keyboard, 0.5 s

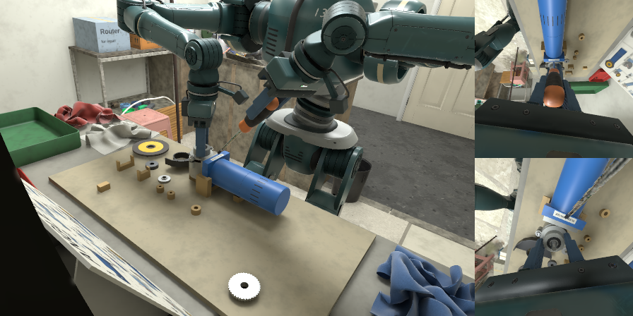R -58 336 672, 0 100 0, -5 0 -100, 39. L 58 209 582, -48 79 37, -75 -16 -64, 29. Base. Camera 438, 3 47 88, 100 -7 0

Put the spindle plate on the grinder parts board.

R> r14 x10 L> x29
